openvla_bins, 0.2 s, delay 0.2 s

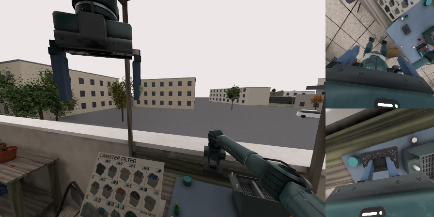R 305 348 658, 6 95 30, 93 5 -36, 35. L -113 -28 208, 0 99 14, 96 -4 29, 110. Base. Camera 608, 0 -99 -14

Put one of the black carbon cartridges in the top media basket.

145 111 105 128 81 123 69 128 128 128 128 128 128 255 128 128 128
